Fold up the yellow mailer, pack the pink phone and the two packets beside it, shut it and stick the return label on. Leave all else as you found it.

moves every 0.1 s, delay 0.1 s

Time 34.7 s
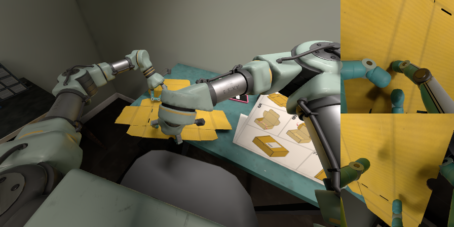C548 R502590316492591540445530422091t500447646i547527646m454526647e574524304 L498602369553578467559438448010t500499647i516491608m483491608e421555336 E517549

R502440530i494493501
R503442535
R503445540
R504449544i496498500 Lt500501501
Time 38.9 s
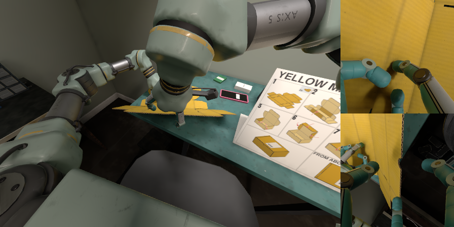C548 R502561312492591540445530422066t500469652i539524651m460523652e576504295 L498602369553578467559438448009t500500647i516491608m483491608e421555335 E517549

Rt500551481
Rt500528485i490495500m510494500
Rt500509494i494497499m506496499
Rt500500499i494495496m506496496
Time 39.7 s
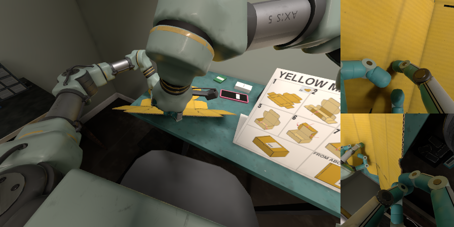C548 R502561312492591540445530422013t500520638i511505635m490504635e576504295 L498602369553578467559438448009t500500647i516491608m483491608e421555335 E517549

Rt500485507i503504483
Rt500492503i503502492m497503497
Rt500497501i502501495m499501498
R499498501499501500500 L502507498
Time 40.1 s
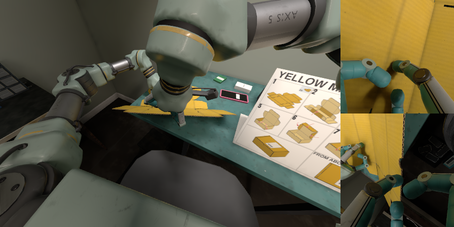C548 R502561312492591540445530422009t500501647i516509611m484509610e576504295 L498602369553578467559438448009t500500647i516491608m483491608e421555335 E517549

R490493510491505499500 L501498498t500501500
R480486521482509499500 L500486500
R471485533476512498500 L497467502
R468489540475513498500 L491448506501498499500
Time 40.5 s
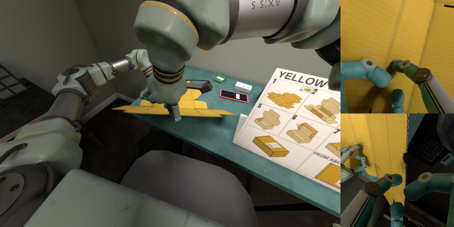C548 R498559315495595530441522422009t500500647i516509608m484509608e572503295 L498601369552579467560439448010t500500647i516491608m483491608e420554335 E517549

R474505544480510498500 L473450508501494497500t500499500
R482523547487507499500 L453463510500489495500
R491543545491506500500 L437478512499485493500
R496556541492506500500 L430486514499483491500
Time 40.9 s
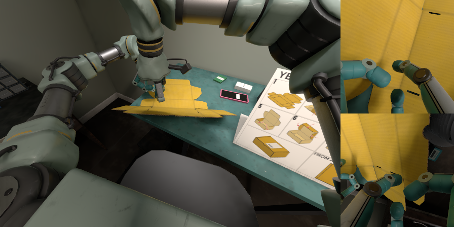C548 R490562328500600508433506426009t500500647i516509608m484509608e557506298 L489587372557577471561437452009t500500647i516491608m483491608e416548333 E517549

R500563534489508500500 L428489515498483490500
R502565527488509499500 L428490515498483489500
R502556511495508499500 L435495515496483486500
R501544494506505500500e509532509 L444503516494484482500
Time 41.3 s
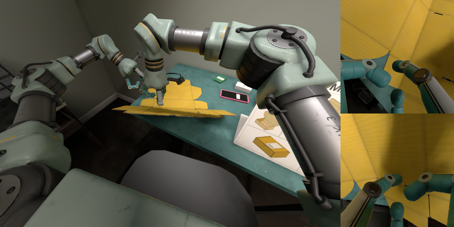C548 R490581339500600496427497432009t500500647i516509608m484509608e551520304 L467583378570569482561429465009t500500647i516491608m483491608e400549324 E517549

R500532482517502501500 L462513516492485477500
R501527477523500502500 L480521516491488474500
R500526479525500502500 L494527516490490472500
R500525482525500503500 L502530515490492473500
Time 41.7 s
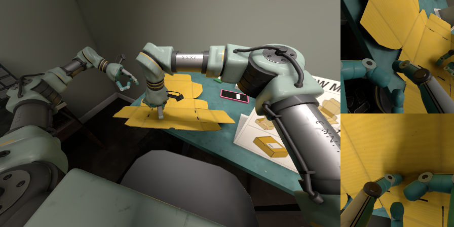C548 R490593336500599512425508434009t500500647i516509608m484509608e556528306 L455587384586549489546414481009t500500647i516491608m483491608e394555320 E517549

R500523486525500503500 L503523511493494479500
R500519489525500503500 L503513505496496488500
R500518493520500502500
R500518496
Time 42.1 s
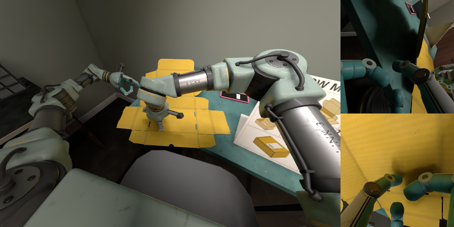C549 R490600332498592539425524439009t500500647i516509608m484509608e560530306 L456594387596528491527404490009t500500647i516491608m483491608e400565322 E517549

R500514499
hold
R500512500
Rt500499501 L500500500
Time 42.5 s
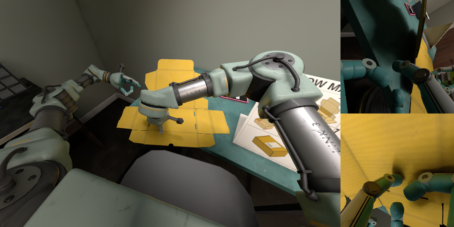C548 R489602333497588547424528441009t500501646i516509608m484509608e559531308 L456594388596528492527404490009t500500647i516491608m483491608e400566323 E517549

hold
hold
L521501500498501496500
L543503500496502492500
Rt500499502 L562505500494503489500e528516512
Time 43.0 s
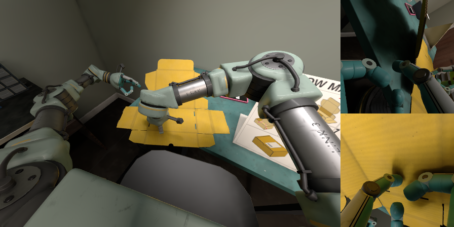C548 R489602333497588547424528441009t500501645i516509608m484509608e559531308 L456594388596528492527404491009t500500647i516491608m483491608e401566324 E517549

Rt500499502 L569505499494503489500e531518514
L570504497495503492500
Rt500498503 L571502494496503495500
L570500490495503497500
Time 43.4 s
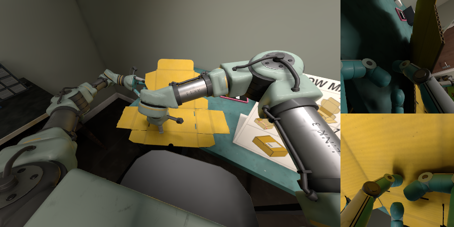C548 R489602333497588547424528441010t500501645i516509608m484509608e558531307 L476595388598516487516401496010t500500647i516491608m483491608e409572327 E517549

Rt500497503 L568498486492504500500
Rt500497503 L559495479487506503500
L548491474483509506500
Rt500496503 L533489470486512510500
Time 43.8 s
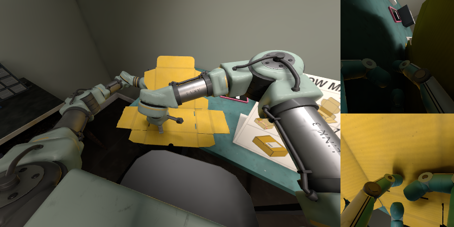C548 R489601333497588547424528441009t500501646i516509608m484509608e558531308 L498595384597513481514401503010t500500647i516491608m483491608e417575330 E517549

L521487470493515512500
L511485470505516514500
Rt500496503 L506483470515516516500
L502482468523515517500
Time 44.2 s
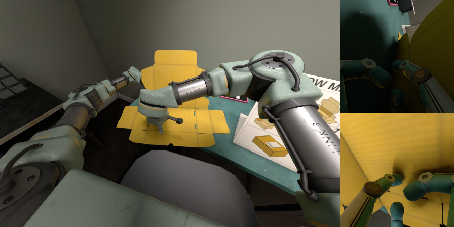C548 R489601333497588546424528441009t500501646i516509608m484509608e558531307 L506592374591521466526404510009t500500647i516491608m484490608e420570333 E517549

L501483467527513518500
Rt500495504 L500487465526511520500m499500501
L501493464521508522500
L500499461515505524500e490463499
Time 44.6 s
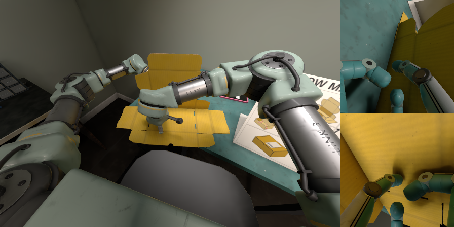C548 R489601333497588546424528441009t500501646i516509608m484509608e558531307 L507588364579548461543412480009t500500647i516491608m484490608e415559333 E517549

L500506460510503524500m499501500e495467500
Rt500494503 L500511461506502521500m499501500e497477499
L499514466502502515500
L499512476500501509500
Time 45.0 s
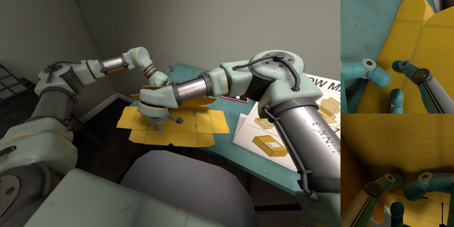C548 R489601333497588547425528441009t500501647i516509608m484509608e558531308 L506589352562571466562429465009t500500647i516491608m484490608e412549333 E517549

L500506487
L501496504500498497500m497502501
L501488519500496491500m496502501
L501485532499495483500m495502501
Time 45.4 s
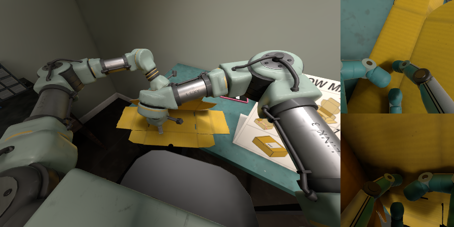C548 R489602333497588547425529441009t500501646i516509608m484509608e558531307 L506592348555576465566435463008t500500647i516491608m486489608e413548332 E517549

L500488541497494477500m496501501
L499495544495493474500
L496499542495492474500m501499500
L481501535496492478500
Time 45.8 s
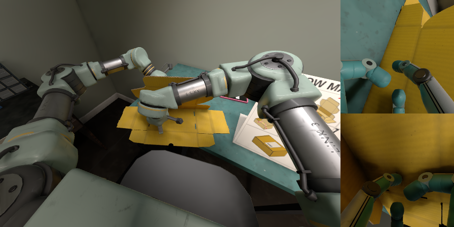C548 R489602333497588547425529441009t500500647i516509608m484509608e558531308 L507588359571562466553422468010t500500647i516491608m481491609e412553333 E517549

L464502528498492484500
L446501522500492490500m501500499
L436500517501492496500
L431498513500492501500
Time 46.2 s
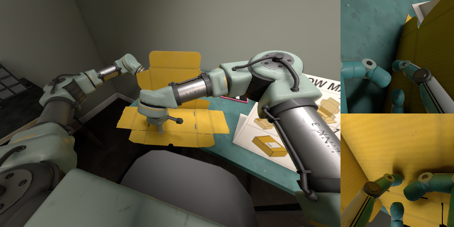C548 R489602333497588546425528441009t500500646i516509608m484509608e558531308 L499588369584545471539411475010t500500647i516491608m483490608e408560329 E517549

R501510500 L429497510497490506500m501500500
R501500500t500495504 L429495507493488509500
R504488499 L429494504491486512500
R517473499499498499500 L429493503490485512500
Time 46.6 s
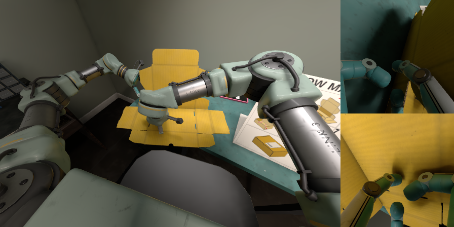C548 R489602333497589546425528441009t500500647i516509608m484509608e558531308 L477588373585548479544412480009t500500647i516491608m484491608e396558322 E517549

R534460499499495498500 L432491498489484514500m499500500
R552459499500489495500t500503498 L446488481485484518500
R563469501499483492500t500504497 L462485461479484522500
R569478504499478489500t500504497 L475483446476484526500
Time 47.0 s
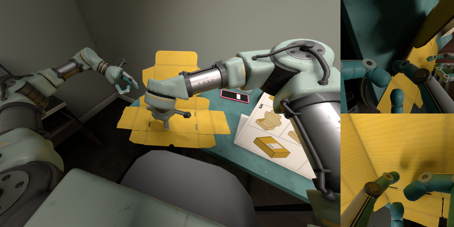C548 R497592332497589545428529437011t500496650i516509608m484509608e568524304 L455586373581557487558418500009t500500647i516491608m484491608e387552313 E517549

R571484506499477488500 L481485440475484527500
R571486508499477487500 L486490438478487528500
R570488510500479485500 L493496436482492526500
R568492516501485482500 L501504436487500524500e493491488
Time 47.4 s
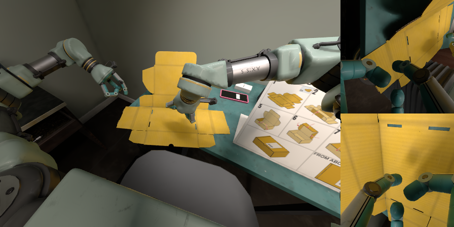C548 R519587334497590544449536422009t500500647i516509608m484509608e588518297 L447582356565574482575441530010t500500647i516491608m483491608e378547303 E517549

R564498523502491479500 L508510436491506521500e497494495
R559503530504498476500 L512514438493511519500e501495501
R555508534506503474500 L514517438493513517500
R553509536508506473500 L515518439493514516500
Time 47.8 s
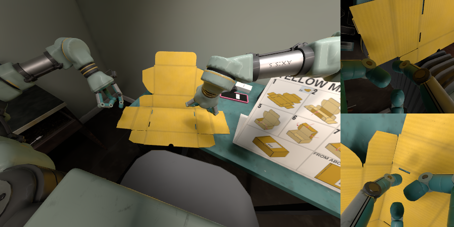C548 R540586341510589545469546417009t500500647i516509608m484509608e597513291 L447585336544585472588466534010t500500647i516491608m483491608e375544300 E517549

R550510534508507474500 L515517441492513515500
R536507525507505481500 L511512457494510511500
R521503513 L507506474
hold
